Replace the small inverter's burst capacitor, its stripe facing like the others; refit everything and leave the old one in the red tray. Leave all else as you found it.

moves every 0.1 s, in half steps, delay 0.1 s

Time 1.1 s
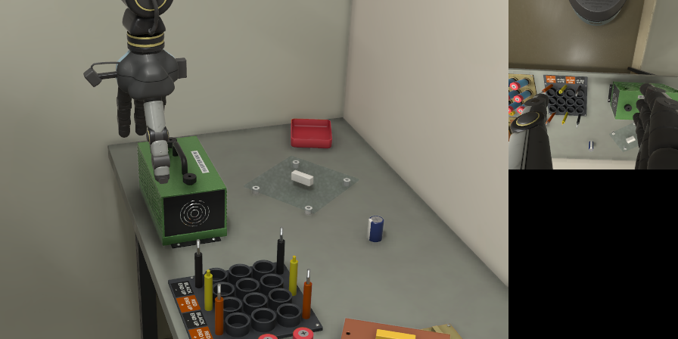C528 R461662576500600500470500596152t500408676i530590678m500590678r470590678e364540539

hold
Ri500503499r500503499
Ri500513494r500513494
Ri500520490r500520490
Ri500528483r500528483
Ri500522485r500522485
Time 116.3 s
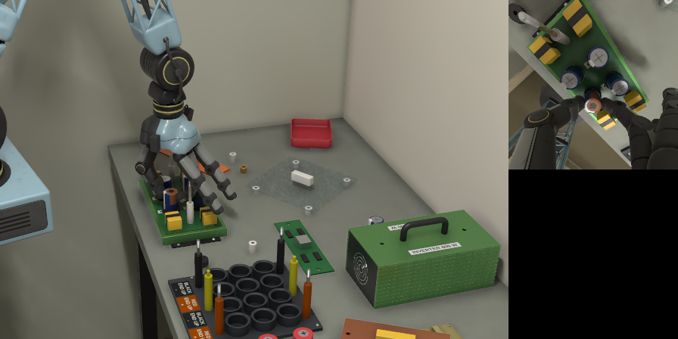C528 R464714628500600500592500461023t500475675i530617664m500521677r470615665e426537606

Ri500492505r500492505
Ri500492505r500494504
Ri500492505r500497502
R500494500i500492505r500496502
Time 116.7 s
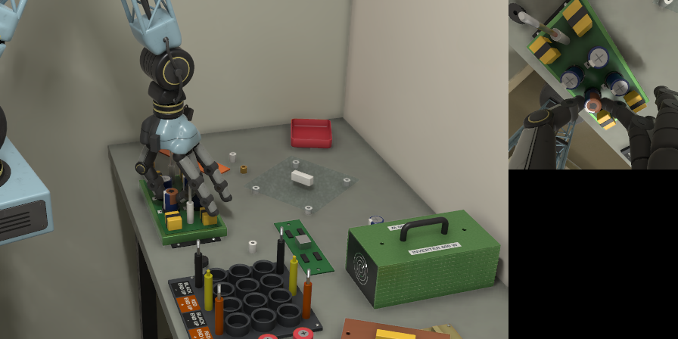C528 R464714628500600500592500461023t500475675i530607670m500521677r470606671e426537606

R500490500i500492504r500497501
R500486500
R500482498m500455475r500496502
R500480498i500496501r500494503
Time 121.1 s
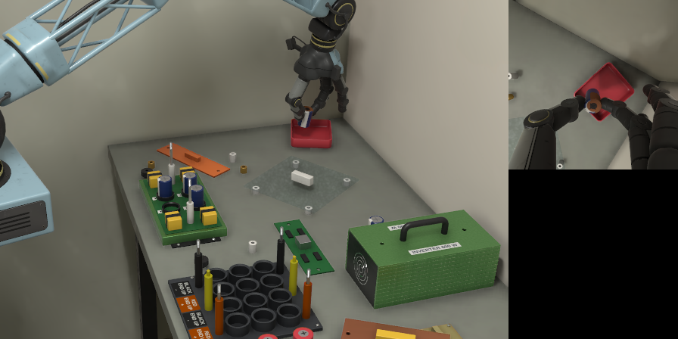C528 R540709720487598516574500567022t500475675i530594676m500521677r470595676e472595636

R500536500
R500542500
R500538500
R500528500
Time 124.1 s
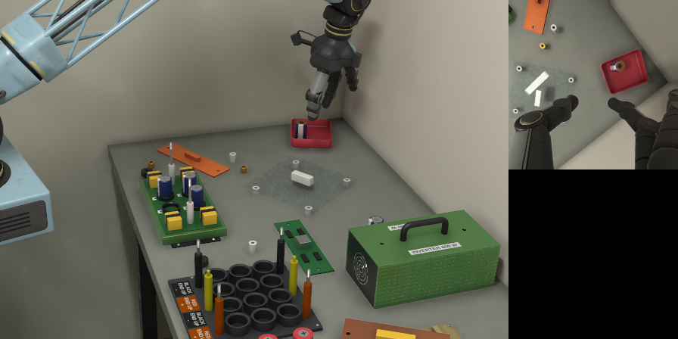C528 R546697695486599507540499592052t500461676i530625657m500537678r470624657e474584622

R520510426497464496500
R521510426497462496500
R521508424497462496500
R521510424499464496500
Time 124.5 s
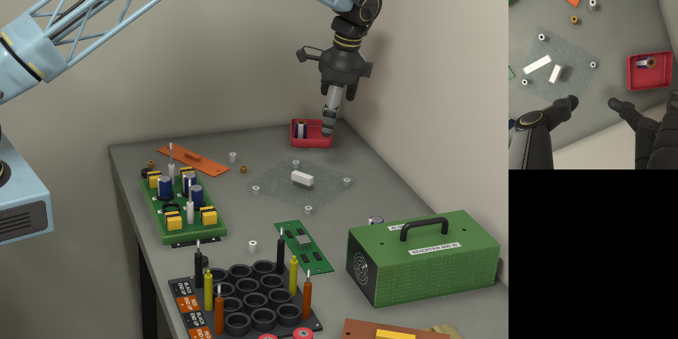C528 R550699682487599503518500598052t500461676i530625657m500537678r470624657e476582616

R519510424499464496500
R521510424499464496500
R521510426499462496500
R521510424499462496500
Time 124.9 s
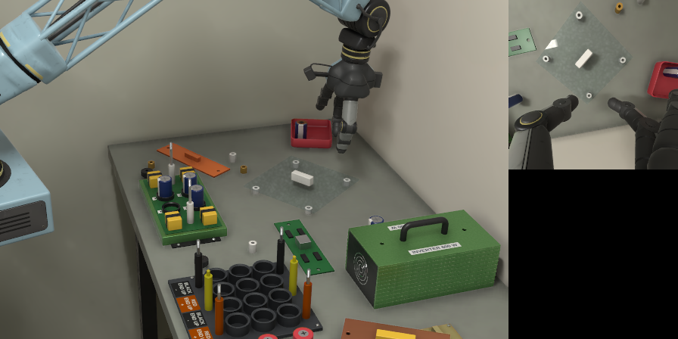C528 R555701665490599499489500599052t500461676i530625657m500537678r470624657e478578605

R519510424499464496500
R519510424501464496500
R521510424501464496500
R521510424501462496500
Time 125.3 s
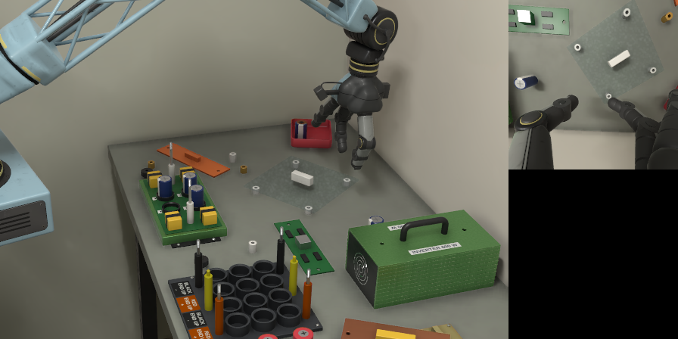C528 R559703650493600498464500593052t500461676i530625657m500537678r470624657e479576596

R520508426501464496500
R519510424501464496500
R521510424501464496500
R521510424502462498500
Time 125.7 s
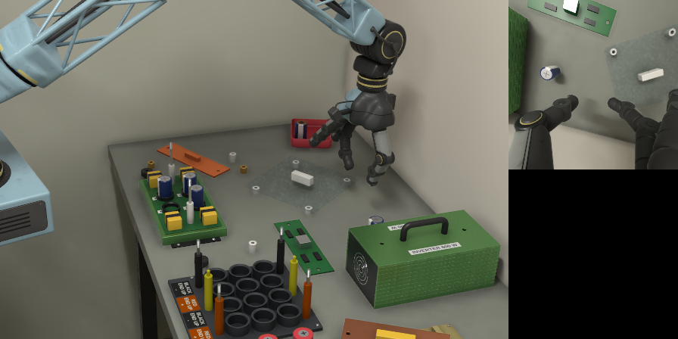C528 R563705635497600498441500581052t500461676i530625657m500537678r470624657e481575585

R521510424504462497500
R519512424504464497500
R521514424503466495500
R517516439502470498500
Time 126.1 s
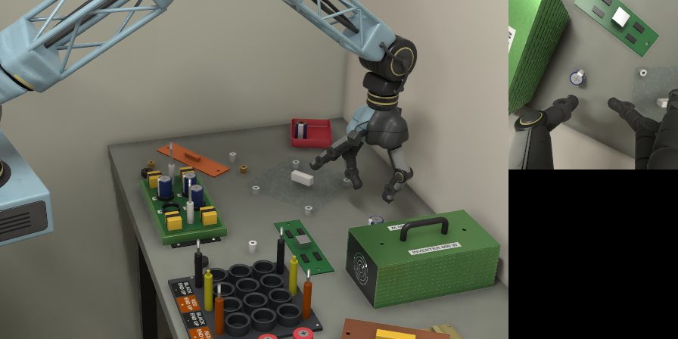C528 R567707621499600499424500565052t500461676i530625657m500537678r470624657e482575576

R512522456502478498500
R507520477500488500500
R501510492500496500500
hold
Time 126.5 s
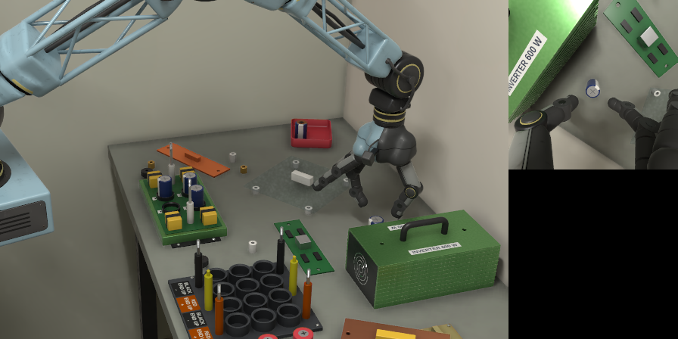C528 R569711614500600500416500554052t500461676i530625657m500537678r470624657e483577569

R500500500
hold
hold
hold
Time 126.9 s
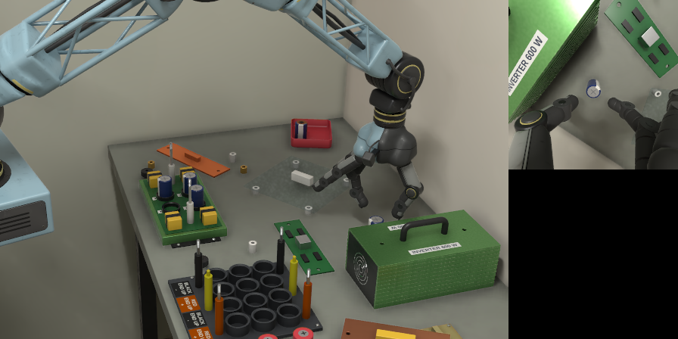C528 R569711614500600500416500554052t500461676i530625657m500537678r470624657e484577569

R498488500
R498480498
R495482491
R494498485
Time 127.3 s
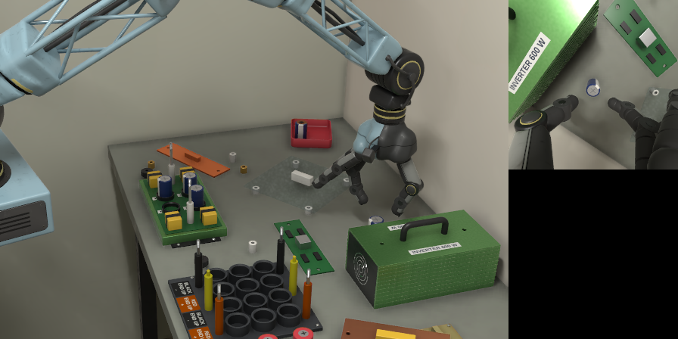C528 R568708613500600500416500554052t500461676i530625657m500537678r470624657e482575568

R496514484
R497522490
R497516496
R498506500
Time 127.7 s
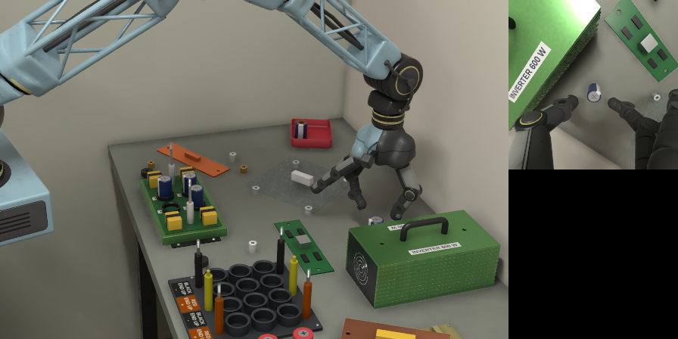C528 R568711611500600500416500555052t500461676i530625657m500537678r470624657e483576567

hold
hold
R500500500
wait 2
R500512500500496500500t500504500m500496500
R500526500500492500500t500507500m500493500
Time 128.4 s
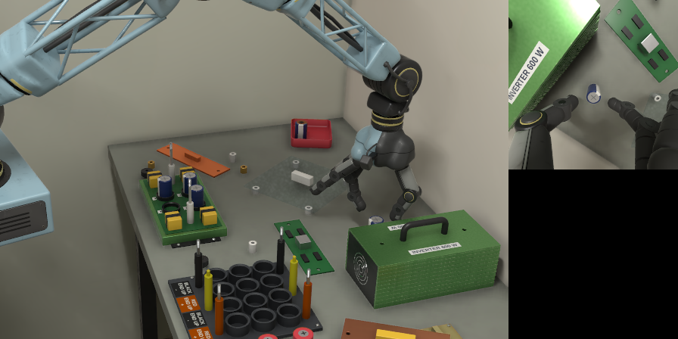C528 R568712611500600500416500554052t500461676i530625657m500537678r470624657e483576567

R498534500500492500500t500510500m500490500
R498532500500494500500t500512500m500489500
R498526500500496500500t500512500m500488500
R500518500t500505500m500496500
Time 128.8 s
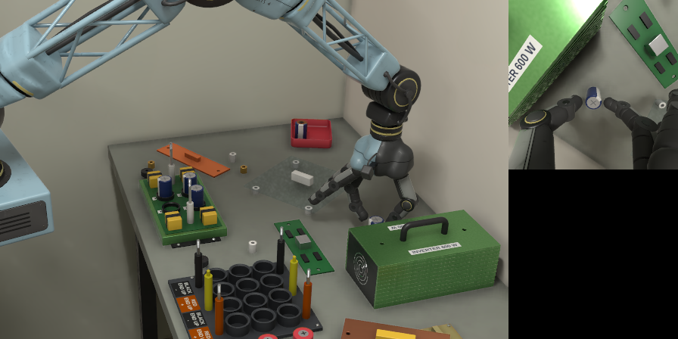C528 R567718611500600500413500550031t500472676i530625657m500526678r470624657e485580567

Rt500509497i500497502m500486495r500498502
R500504500t500520492i500493506m500468485r500496504
Rt500530485i500493506m500454473r500493506
Rt500530485i500492506m500454473r500492506
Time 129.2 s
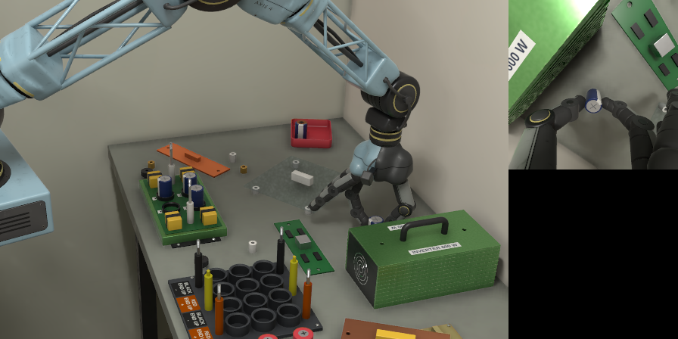C528 R567720611500600500413500550023t500476675i530620661m500523678r470622659e486580567

Rt500531485i500492506m500453473r500492506
Rt500530486i500492506r500492506
Ri500492505r500492505
Ri500492505r500492505
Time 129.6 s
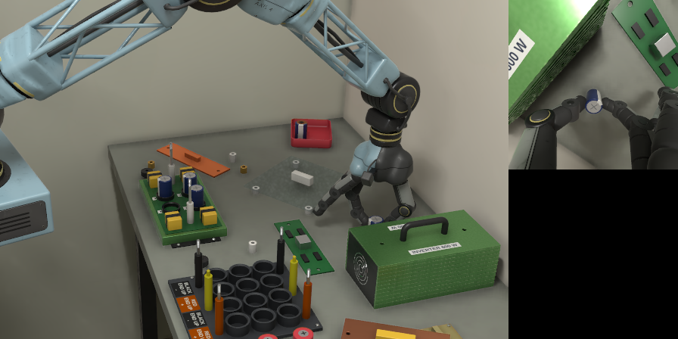C528 R567720611500600500413500550022t500477675i530611668m500523677r470612666e486580567

Ri500492505r500492505
Ri500492505r500492505
R500498500i500493504r500492505
R500492500i500496502r500491504
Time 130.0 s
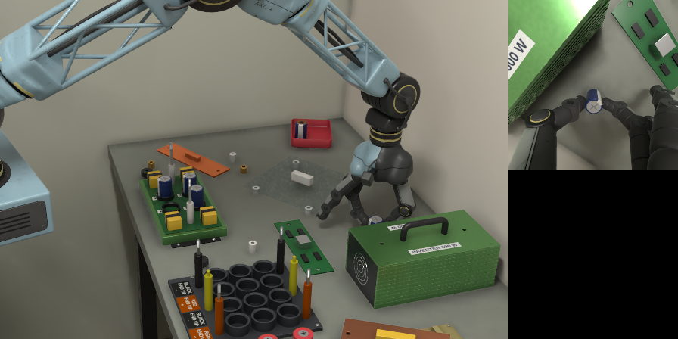C528 R567720611500600500413500550022t500477675i530601674m500523677r470603672e486580567

R498480500
R490464501i500498500r500496502
R467448507
R439440511500498500500i500497501
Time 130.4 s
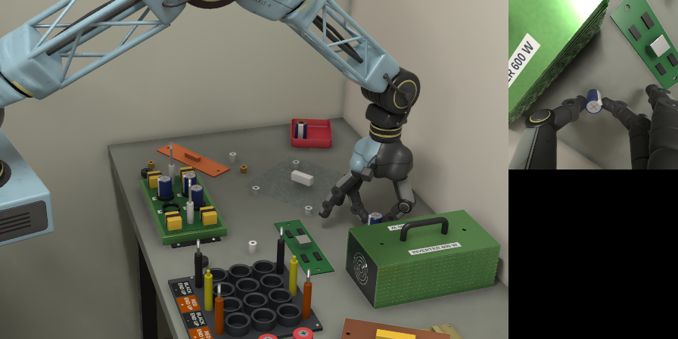C528 R566715611500600500413500550022t500477675i530597675m500523677r470595676e483575567

R411446515500496500500
R395456515500496500500
R385466517
R383468517500496502500
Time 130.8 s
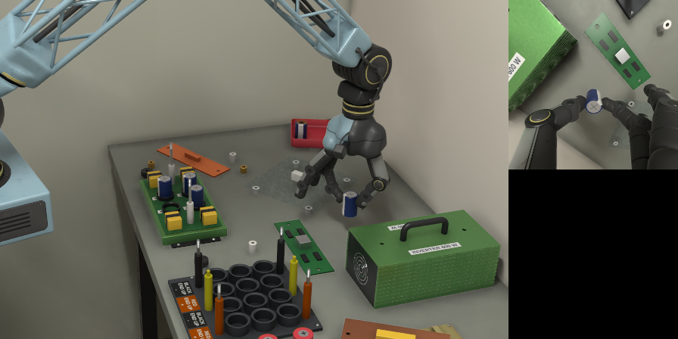C528 R551706614501600500412501548022t500477675i530595676m500523677r470595676e473564567

R384468519
R386468519500496502500
R383470517500496502500
R383470517500496502500
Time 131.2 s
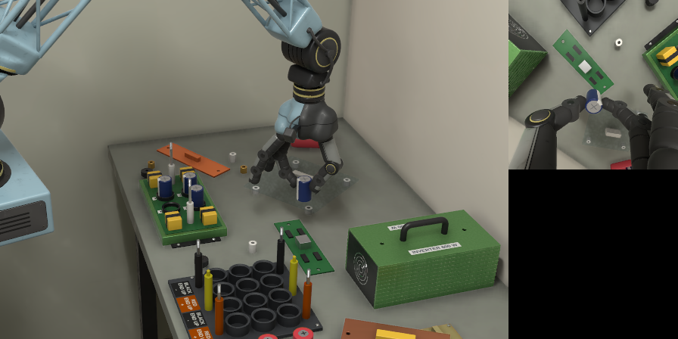C528 R526699618501600500411501546022t500477675i530595676m500523677r470595676e455548568

R385470517500496502500
R386470519498496502500
R386470519
R386470519500496502500
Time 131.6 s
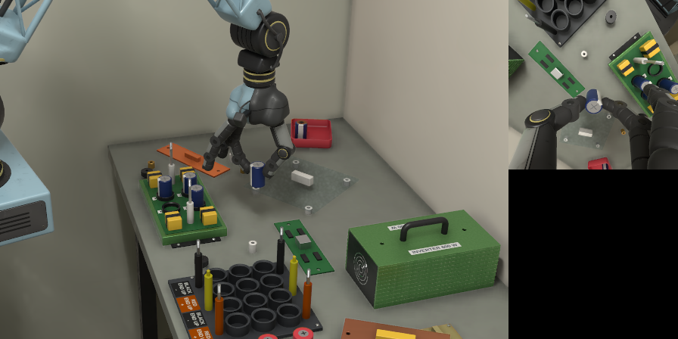C528 R502693622501600500410501543022t500477675i530595676m500523677r470595676e439537571

R384474519500496502500
R384480519500496502500
R386492519
R393506516500496502500
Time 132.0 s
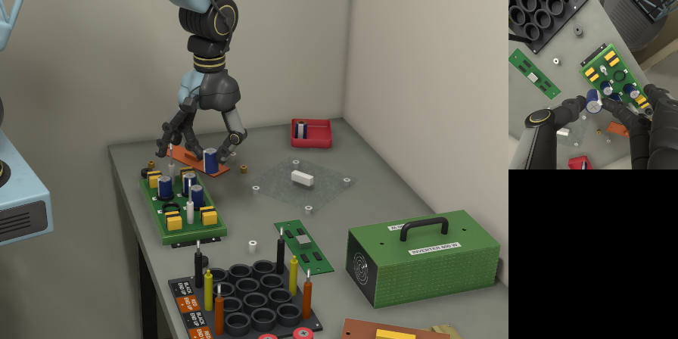C528 R479688626501600500409501541022t500477675i530595676m500523677r470595676e423530573

R417534512
R447562510
R479580505
R494582501
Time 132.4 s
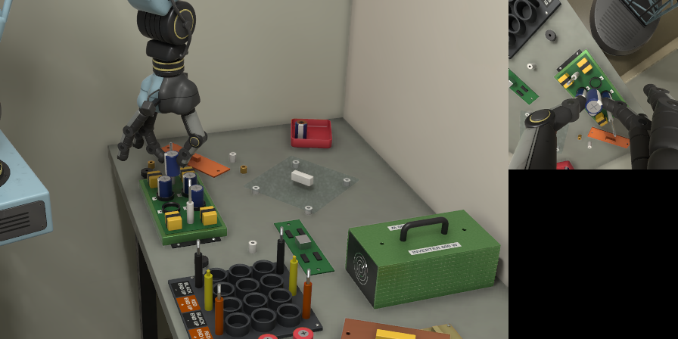C528 R464696628501600500408501540022t500477675i530595676m500523677r470595676e426532578

R500566500500498502500
R500546500
R500522500
hold
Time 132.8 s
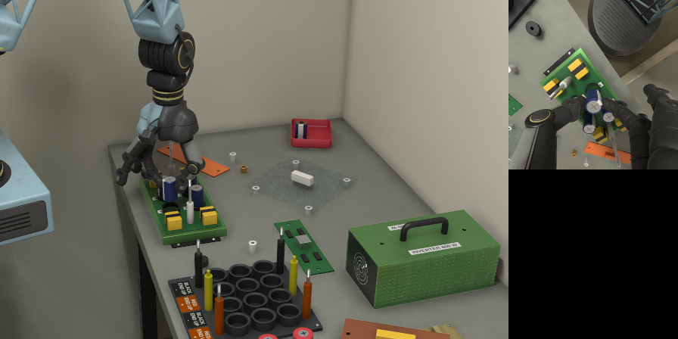C528 R464709629499600500408500539022t500477675i530595676m500523677r470595676e436537583

hold
hold
hold
R502504500
R502510498502500502500
